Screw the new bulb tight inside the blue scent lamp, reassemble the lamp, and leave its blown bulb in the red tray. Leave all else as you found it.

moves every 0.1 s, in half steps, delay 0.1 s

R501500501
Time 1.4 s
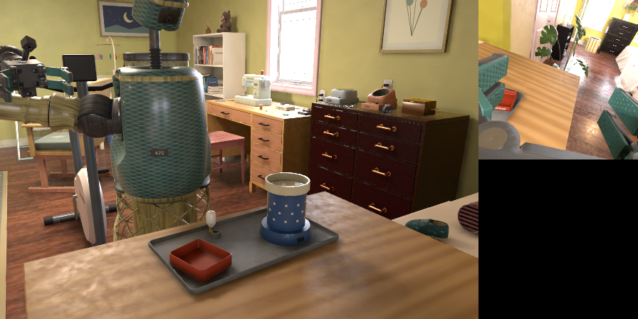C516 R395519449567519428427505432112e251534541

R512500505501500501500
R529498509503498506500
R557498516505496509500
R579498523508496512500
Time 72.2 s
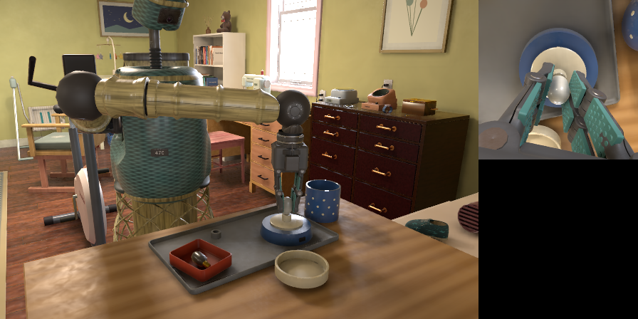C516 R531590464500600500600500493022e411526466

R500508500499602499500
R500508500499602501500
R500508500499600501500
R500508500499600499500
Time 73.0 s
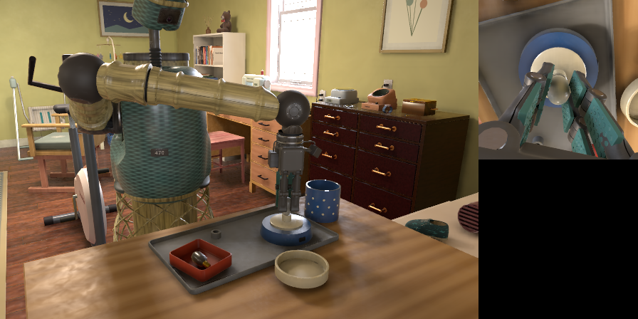C516 R531590464500600500499500400023e413516470

R499506499499604499500
R499508499497602500500
R500508500499600501500
R500510500500596500500
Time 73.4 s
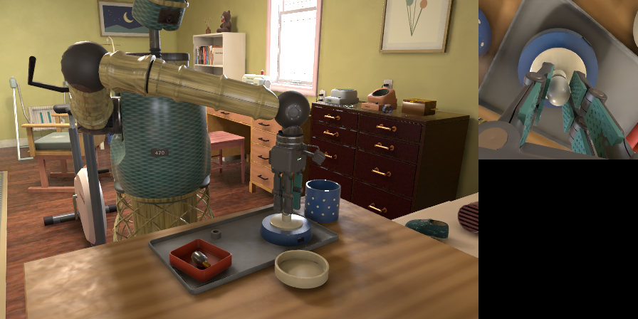C516 R531590464500600500431500428023e414509473

R500510500500592500500
R497512500500588500500
R499512499499584501500
R499512499499582501500
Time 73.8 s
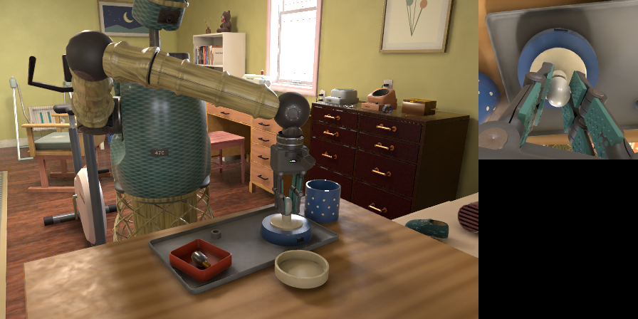C516 R531591464501600500401501487023e416503476

R499514499500582500500
R497514500500580500500e517470525
R497514500499578501500e518470526
R499516499499570501500e517476522
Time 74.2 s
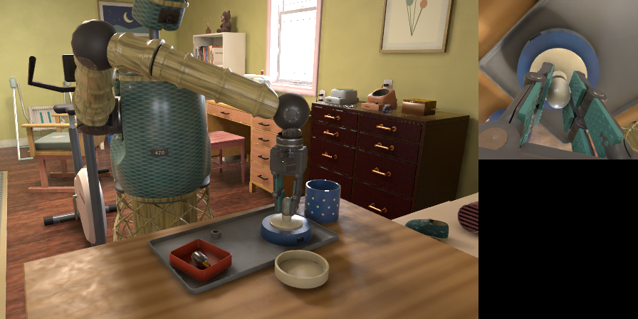C516 R531592464501600500410501544023e418497481

R499516499501558501500
R499514499501536501500
R497514500499514501500
hold
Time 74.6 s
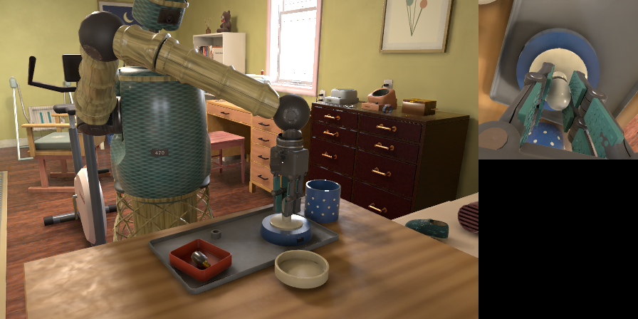C516 R531592464500600500435500576022e421492484

hold
R499512499501518501500
R499512499501538501500
R497512500499556501500
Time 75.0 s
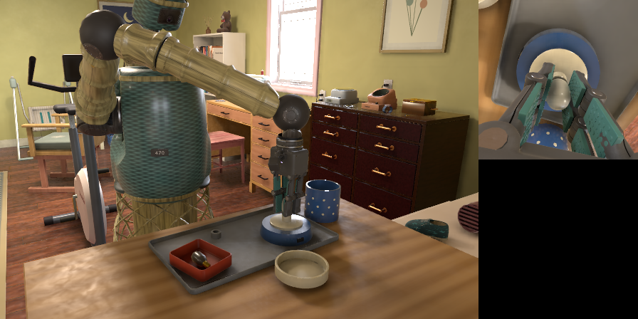C516 R531592464500600500440500580022e421492485

R497512500499568501500
R499510499499564501500
R497510497500548500500
R497508497500528500500
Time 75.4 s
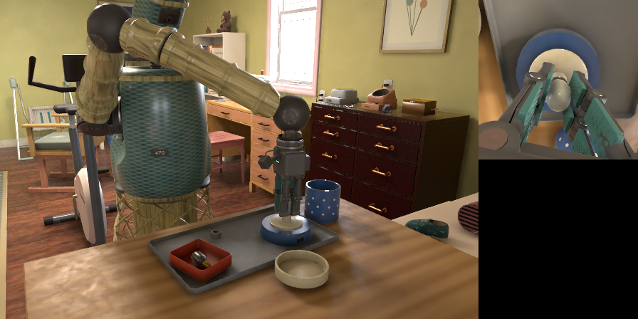C516 R531593464500600500479500598022e424487489

hold
hold
R499504499
R499500499499500501512
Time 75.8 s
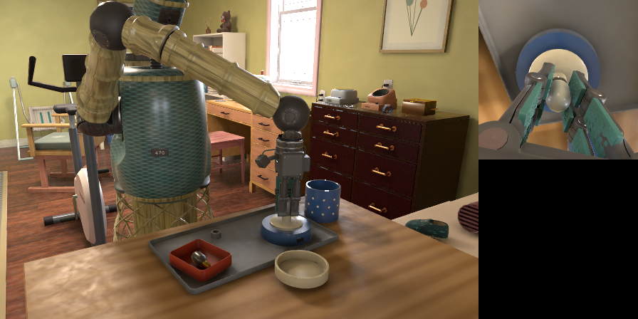C516 R531593464500600500491500600021e425486491

hold
R497500500500500500500
hold
R500498500500498500500
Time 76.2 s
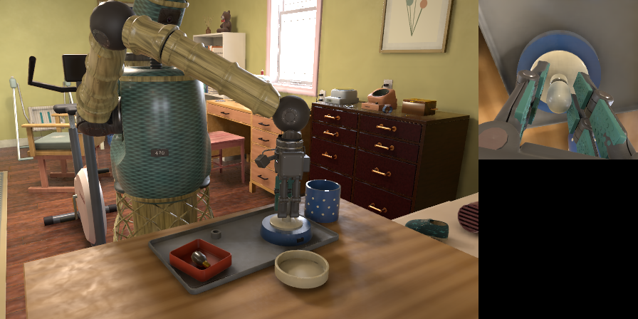C516 R531593464500600500491500600033e425486491

R501490501500486500500
R501480501500472500500
R500484500500458500500
R500494500501444501500
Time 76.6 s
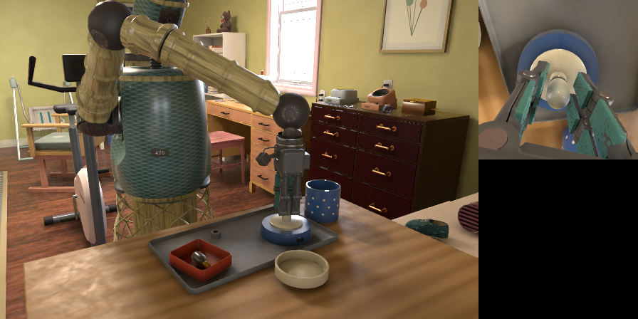C516 R531591464500600500481500598033e424486490

R500502500501422501500
R500502500500406500500
R500500500500416500500
R500500500500436500500
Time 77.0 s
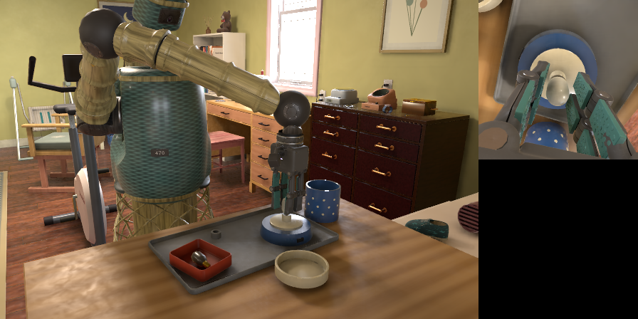C516 R531590464500600500431500573033e420492484

R501500501500464500500
hold
R500500500
R500500500500502500483
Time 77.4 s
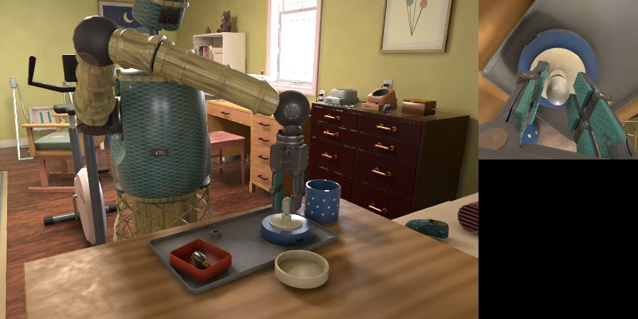C516 R531590464500600500413500549033e418495481

hold
R500500500
hold
hold
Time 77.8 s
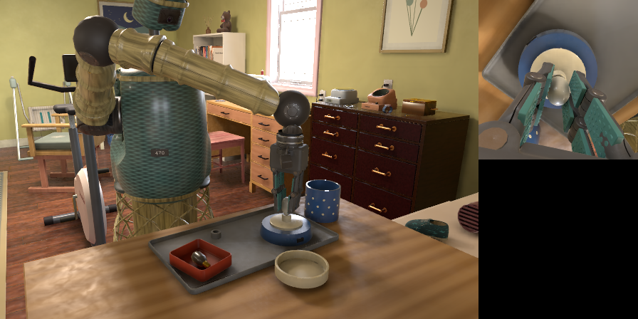C516 R531590464500600500413500549022e418495481

R500504500500504500492
R500506500500510500500
R500510500500522500500
R500512500500532500500
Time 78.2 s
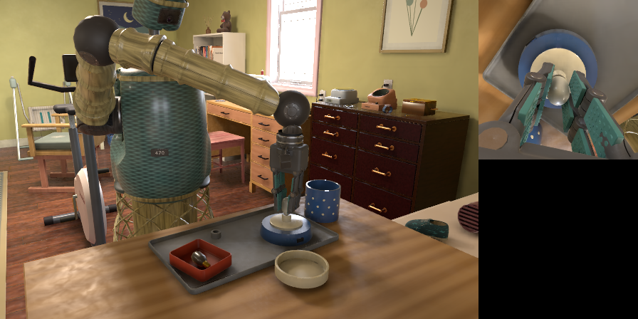C516 R531590464500600500415500553022e418495481

R499514499500540500500
R499514499501542501500
R499514499501538501500
R499514499499530501500
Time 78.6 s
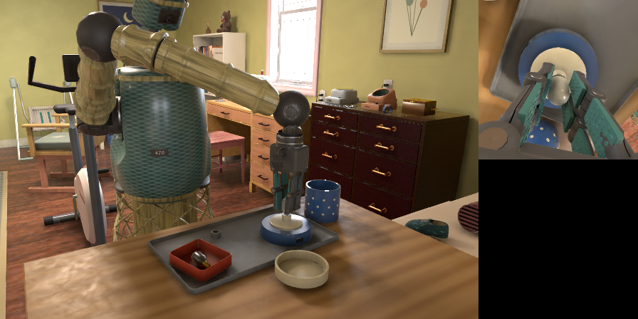C516 R531590464500600500431500573022e420493483

R499514499499518501500
hold
R499514499
hold
R499512499500504500504
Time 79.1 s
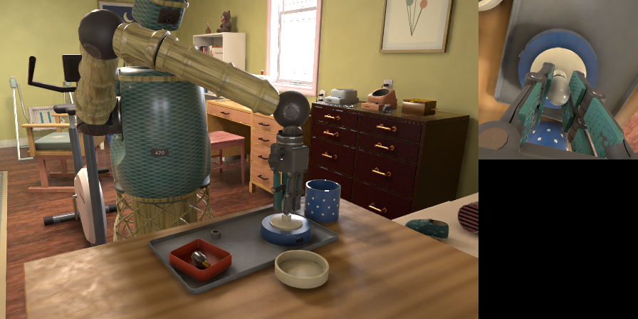C516 R531590464500600500438500579021e420492485

R499508499
R499502499500502500524
R499500499
hold
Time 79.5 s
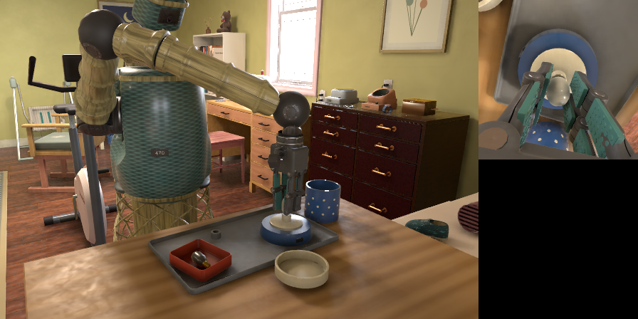C516 R531591464500600500438500579034e420492484

hold
hold
hold
R499494501500494500500
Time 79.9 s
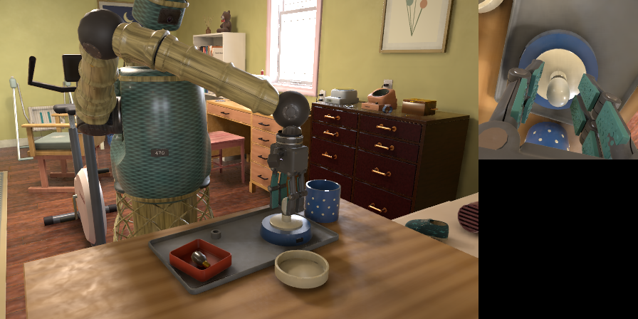C516 R531590464500600500439500579046e420491485

R499488501500488500500
R500480500501480501500
R501474501501472501500
R501470501500468500500
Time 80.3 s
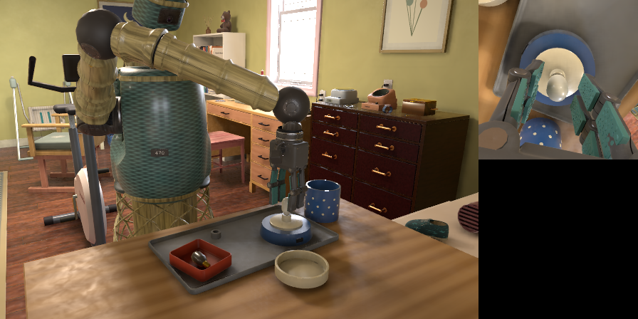C516 R531587464500600500430500571046e419491484

R501468501500466500540
R503470503497466500540
R507478505494466500540
R508486509490466501540
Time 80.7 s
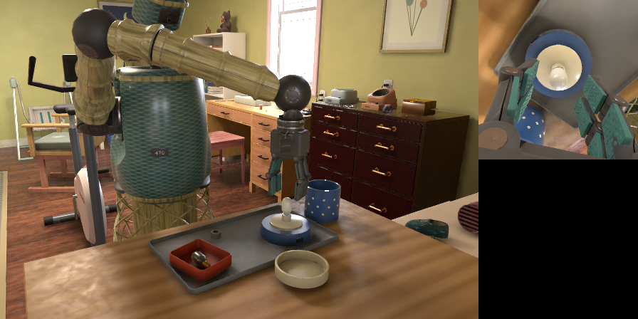C516 R532581464500600499414501551069e417491483

R511494512489466499530
R515498516489466499500
R519498521489466499500
R525498531489466499500
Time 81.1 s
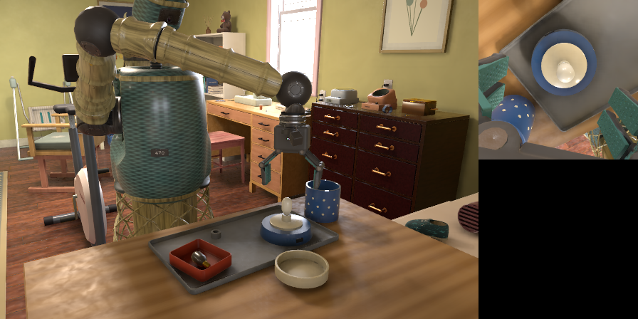C516 R534579467502600491404504527111e418490485

R531498537489468499500
R536498543489468499500
R541500546489466499500
R545500551489466499500
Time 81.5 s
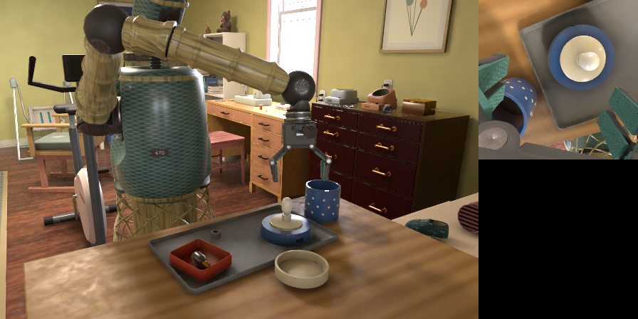C516 R541579475505598483400506502111e422488488

R545500553487466498500
R543500550489466497500
R539500546490468498500e527494521
R535502539489468499500
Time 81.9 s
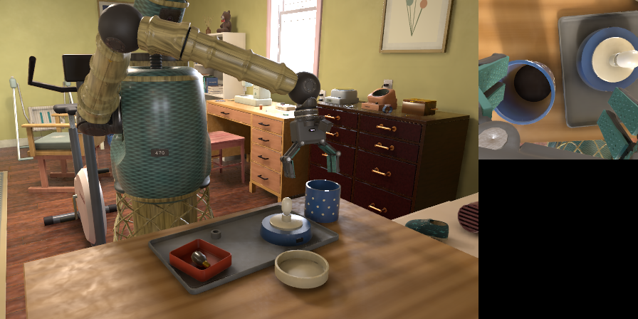C516 R551579486512596476403506475111e429487492

R531502534489466499500
R523502528489466499500
R519502521490468498500
R515504516490470498500
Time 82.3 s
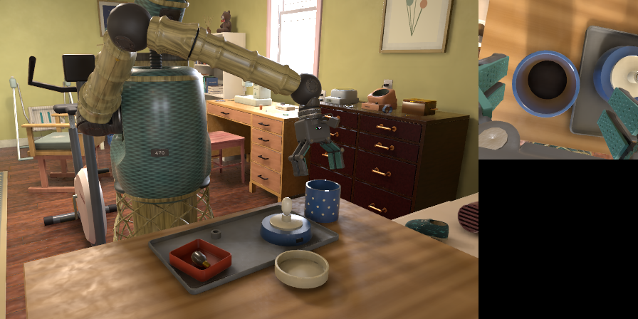C516 R557579493519594472413503451111e434487496

R509504510492472500500
R504502507493480498500
R501502504496488498500
R501500501
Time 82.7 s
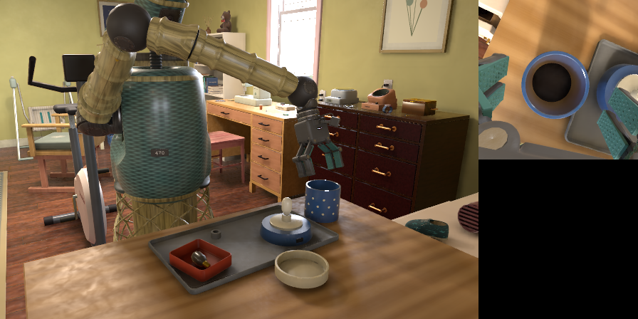C516 R559580496525592470423500437111e433487495

R501500499500498500500
hold
hold
hold
hold
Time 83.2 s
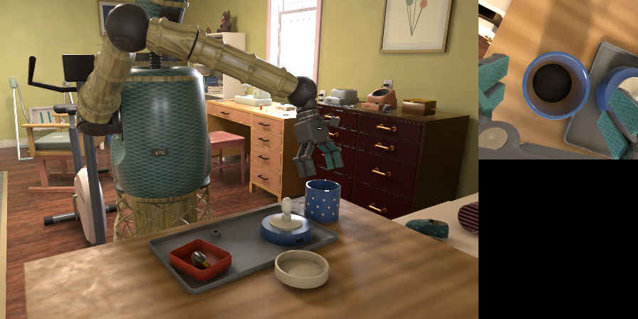C516 R559580495525592470424500435111e433487495

R502518496
R502538493
R505552493
R506554495
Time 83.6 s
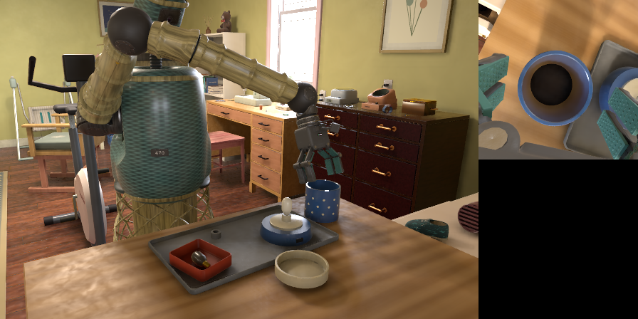C516 R560585494525592470424500435111e434489494

R505548493
R503536495
R501520499
hold
